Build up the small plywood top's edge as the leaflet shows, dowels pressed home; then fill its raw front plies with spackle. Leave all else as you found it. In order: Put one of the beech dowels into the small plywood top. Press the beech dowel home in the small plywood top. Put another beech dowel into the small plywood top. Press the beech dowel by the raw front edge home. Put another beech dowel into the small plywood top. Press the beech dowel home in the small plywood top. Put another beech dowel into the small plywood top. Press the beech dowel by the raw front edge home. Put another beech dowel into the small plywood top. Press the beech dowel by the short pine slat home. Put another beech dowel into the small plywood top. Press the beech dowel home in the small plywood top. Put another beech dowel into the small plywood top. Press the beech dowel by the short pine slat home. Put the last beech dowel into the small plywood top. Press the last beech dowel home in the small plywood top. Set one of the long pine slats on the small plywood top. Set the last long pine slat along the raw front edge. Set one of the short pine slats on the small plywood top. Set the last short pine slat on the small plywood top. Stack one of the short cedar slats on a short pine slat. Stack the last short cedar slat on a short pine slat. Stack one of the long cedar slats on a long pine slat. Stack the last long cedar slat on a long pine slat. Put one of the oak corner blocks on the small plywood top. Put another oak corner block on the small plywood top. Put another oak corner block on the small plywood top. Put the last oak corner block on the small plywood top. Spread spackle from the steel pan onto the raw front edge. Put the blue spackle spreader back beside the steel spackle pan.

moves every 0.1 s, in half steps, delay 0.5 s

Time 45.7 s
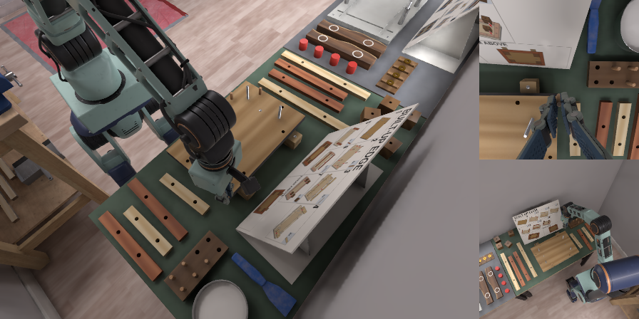C561 R486643311500600500458500409009e427526356

R564496590
R561496589
R562498591502500499500
R563504588
R560512583
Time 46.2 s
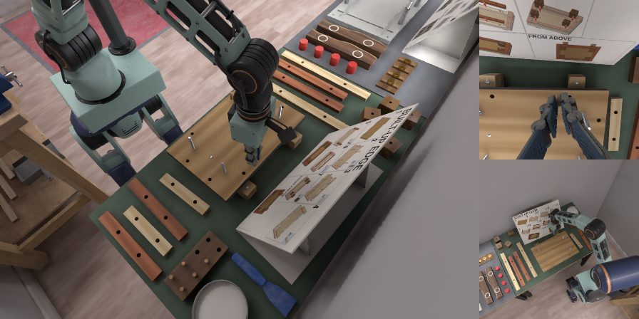C561 R503641336500600500458500409009e433526366

R537530554
R514542524
R505530504
hold
hold
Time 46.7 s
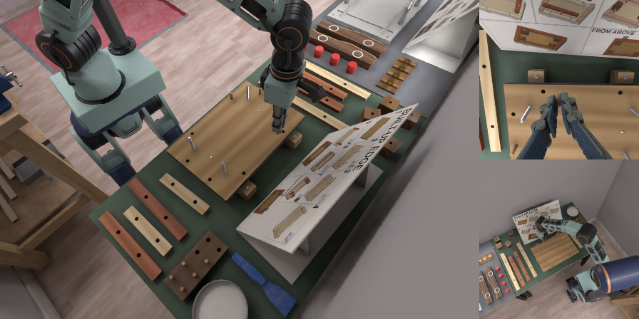C561 R519641360500600500458500409009e442530374

hold
R499504498
R499508498
R500510500
R500510500
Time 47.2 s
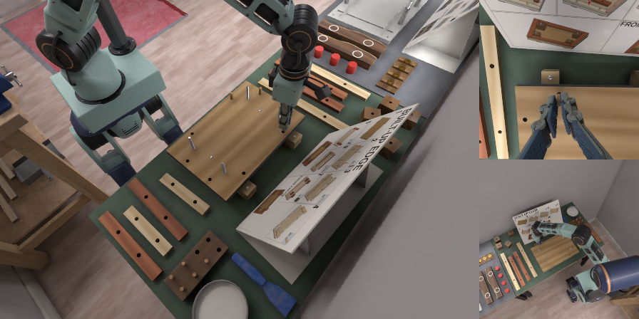C561 R523648365500600500458500409009e448534376

R500510500
R500510500
hold
hold
hold
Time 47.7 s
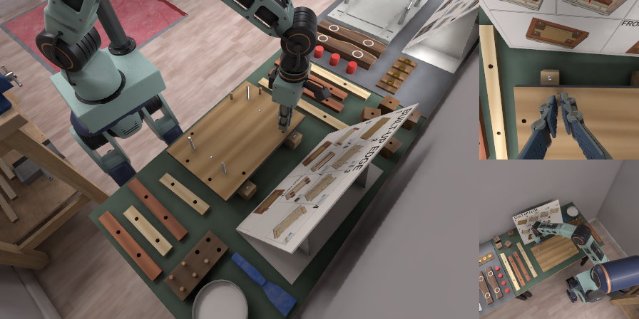C561 R523649365500600500458500409009e448534376

R500506500
R500510500500500500510
R500508500500500500506
hold
R500500500
R500496500
R500484500
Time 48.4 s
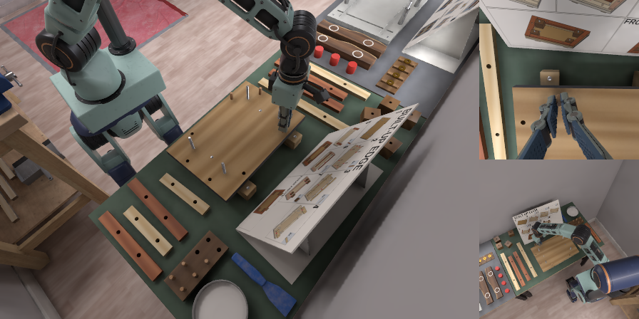C561 R523650365500600500458500409009e449535376

R497472499
R497476499
R498490501500500500485
hold
R500502500
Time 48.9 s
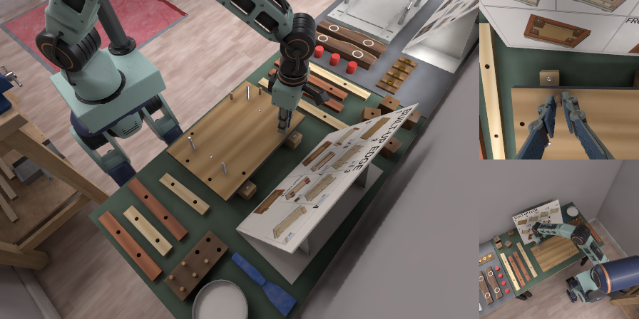C561 R523651365500600500458500409015e449535376

R500508500
R500516500
R500520500
R498526501
R498528501
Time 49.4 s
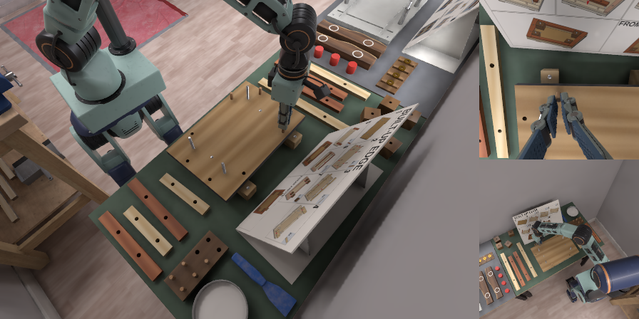C561 R523647365500600500458501409007e447533376

R499530498
hold
R499520498
R500510500
R500496500499500503520
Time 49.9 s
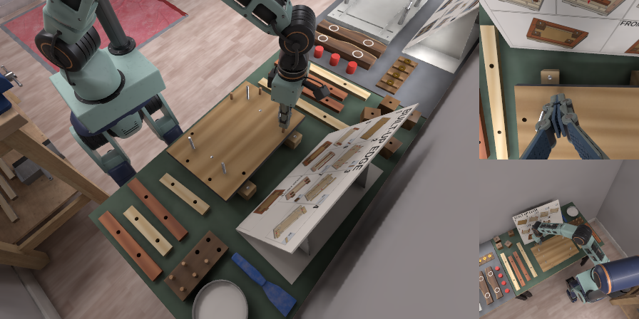C561 R523648365501600500458501409000e448534376

R500486500
R500478500
R500484500
R500494500
hold
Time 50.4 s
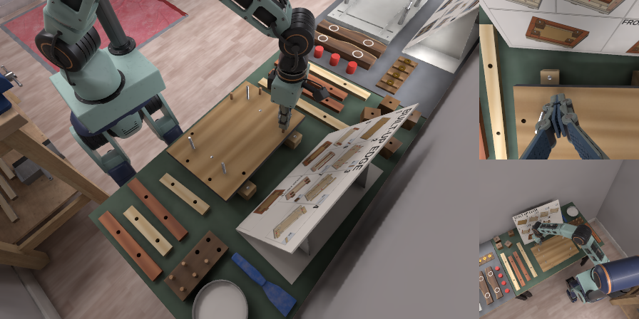C561 R523649365501600500458501409000e448534376

hold
hold
hold
R496482489
R486464473
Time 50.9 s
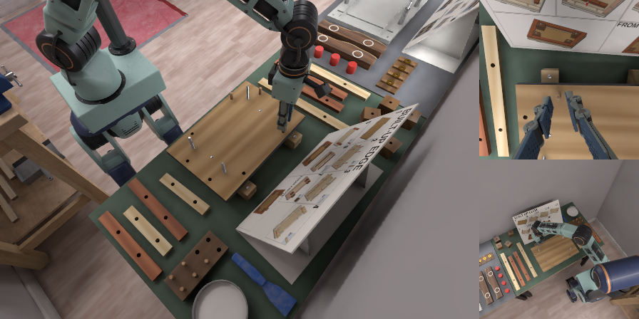C561 R522646365500600500458500409026e447533376

R469466444
R453484418
R445500405
R446506402
R446510402
R444512403
R444512403
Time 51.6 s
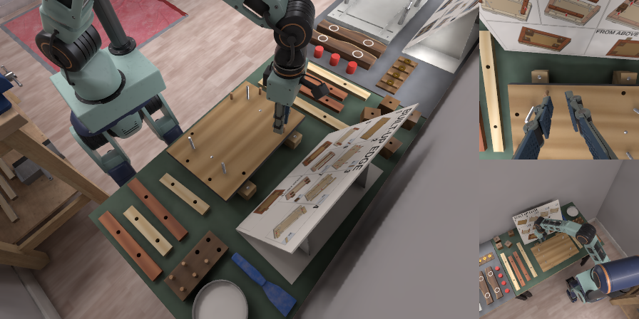C561 R518640357500600500459500409026e443530374

R446512402
R446514402
R446514402
R445512405
R445512405
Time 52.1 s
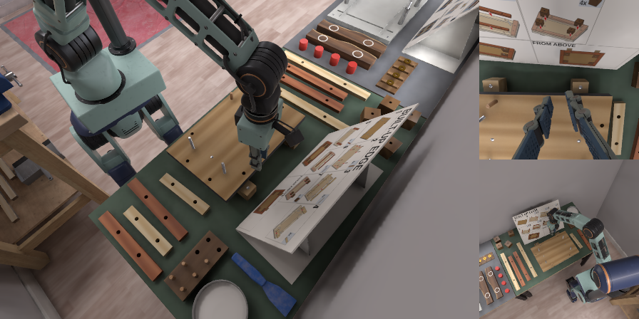C561 R503642330500600501458501409026e436528364

R445514405
R446518402
R447522404
R450528409
R461534432
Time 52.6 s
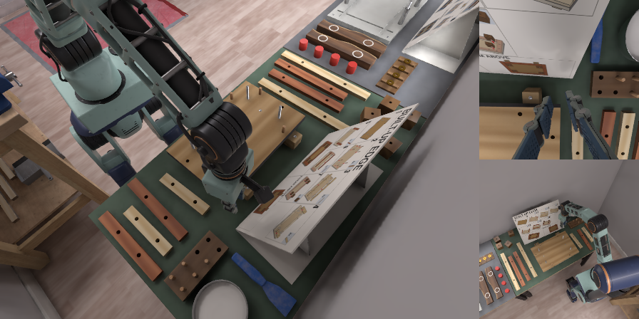C561 R488646304500600501459501409026e431530353

R476536456
R490524480
R497508495
hold
hold
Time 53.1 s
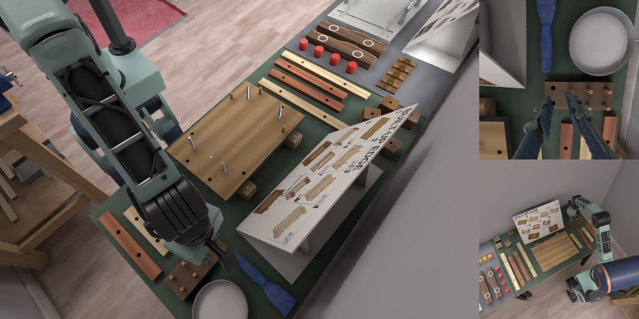C561 R474652278500600501459501409026e427538339

R500516500
R500530500
R498532501
R500524500
R500516500
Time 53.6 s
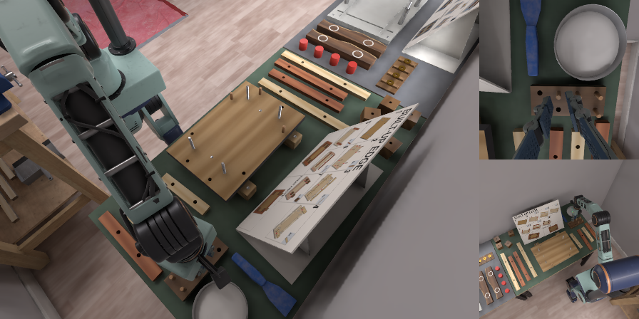C561 R472656274500600500459500409026e427541334

R500508500
R500504500
hold
hold
R500498500499500498474
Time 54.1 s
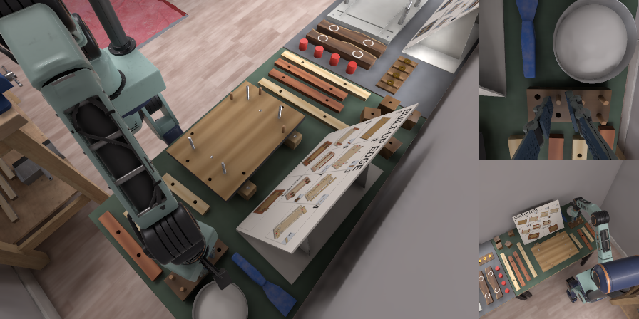C561 R472662274500600500459500409026e428544333

hold
R500500500500500500500
hold
hold
hold
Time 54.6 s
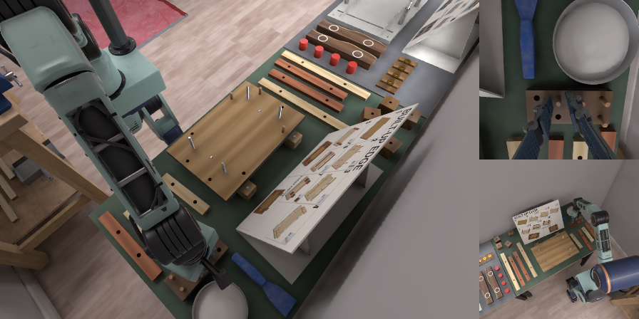C561 R472663274500600500459500409026e428545332

hold
hold
hold
hold
R500476500
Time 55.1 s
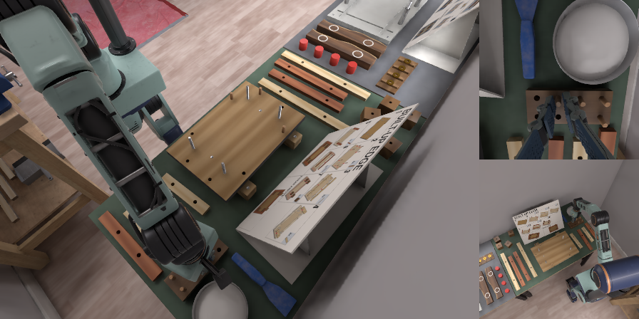C561 R472663274500600500459500409010e428544333

R496452505
R472440524
R448444545
R431456560
R426472570
R428484578
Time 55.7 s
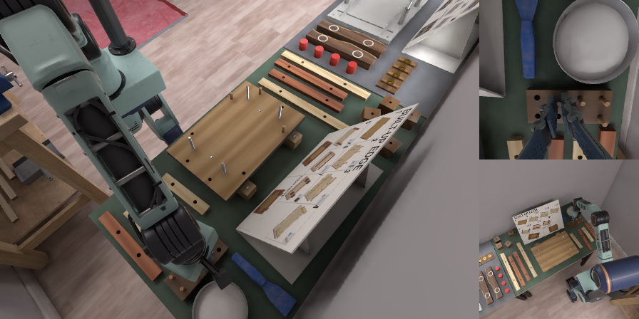C561 R472661274500600500459500409009e428543333

R436486588
R447488595
R459488599
R470490602
R478492607
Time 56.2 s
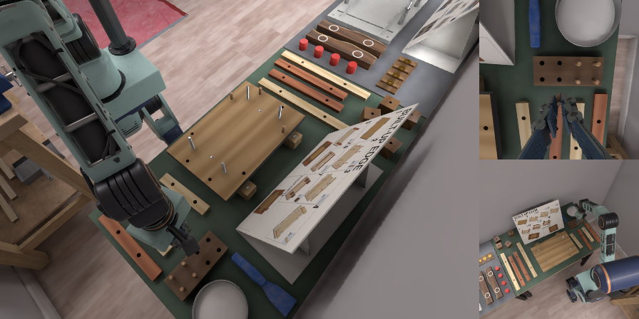C561 R458648287501600499458500409009e417527346

R487492606
R494490606
R502490608
R510490606
R522490603
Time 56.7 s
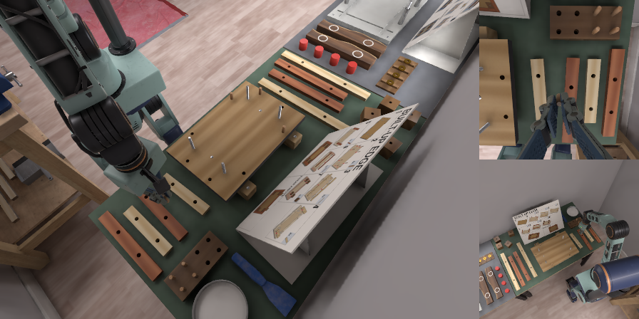C561 R445645312501600499458500409009e406515364

R537490599
R548496595
R550506587
R534526557
R516540523
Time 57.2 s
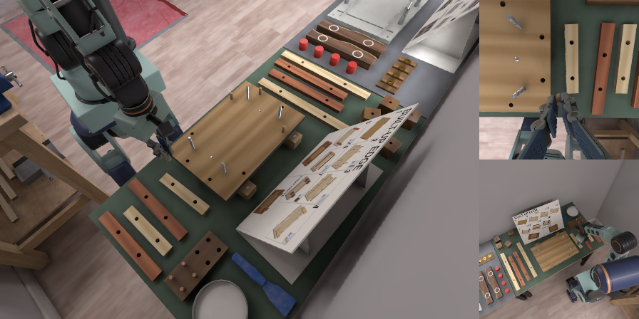C561 R443643341501600499458500409009e397510383

R506532506
hold
hold
hold
hold
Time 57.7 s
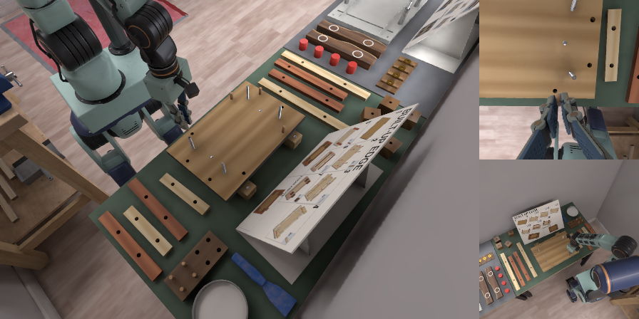C561 R453644364500600499458499409009e398510387

hold
R502504499
R502508499
R502510499
R500508500
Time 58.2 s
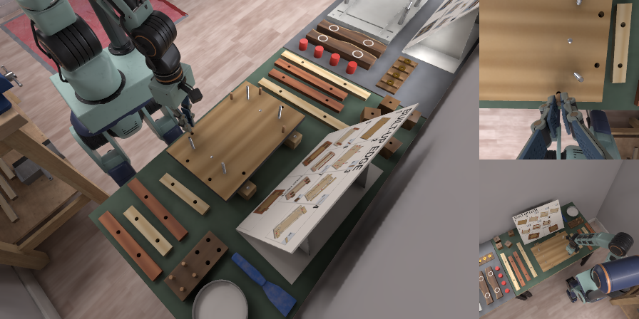C561 R454648365500600500458500409009e401510385

R500508500
R500510500
hold
hold
hold
R499506498
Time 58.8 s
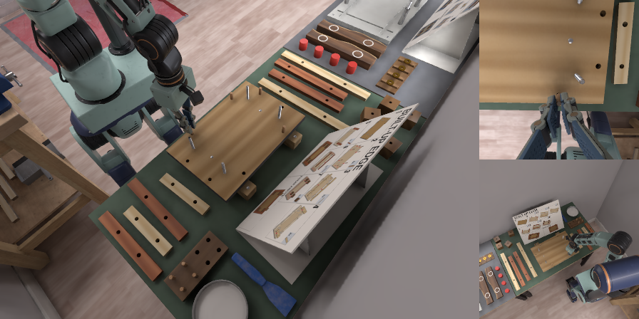C561 R454649365500600500458500409009e403511383

R499508498500500500510
R500508500500500500506
R500504500
hold
R500496500
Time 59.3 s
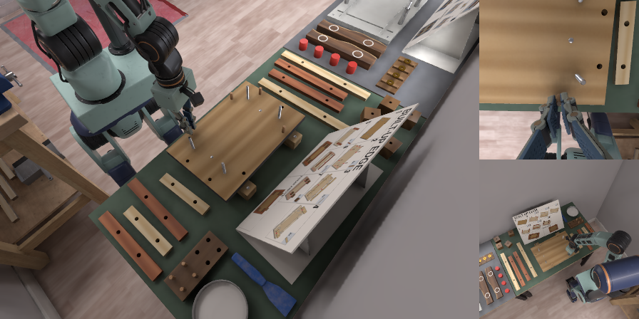C561 R454651365500600500458500409009e404511383

R500484500
R500472500
R498476501
R500490500500500500485
hold
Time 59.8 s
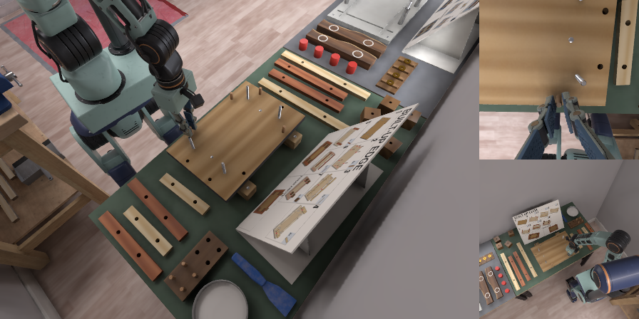C561 R454652365500600500458501409015e404511382

R502504499
R500508500
R500514500
R498520501
R498524501
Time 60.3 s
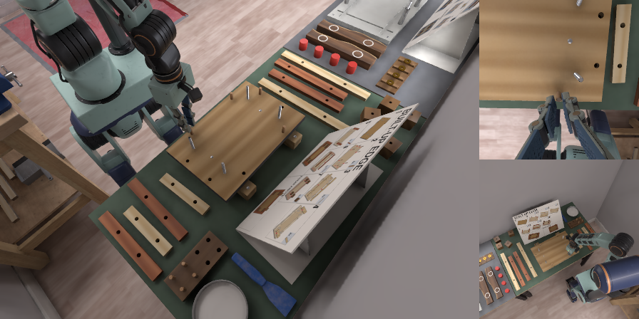C561 R454647365501600500458501409010e401510385

R497526499
R497522499
hold
hold
R498510501
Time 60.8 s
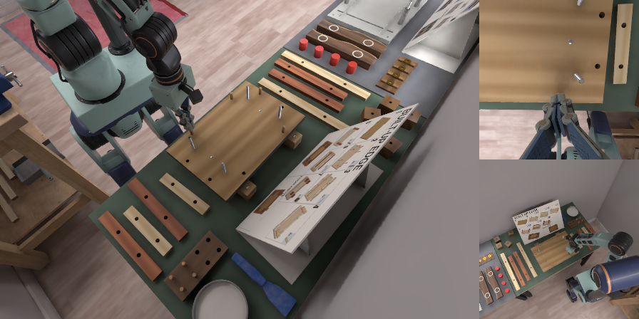C561 R454649365501600500458501409000e402510384

R498498501501500502520
R498486501
R499478498
R500484500
hold
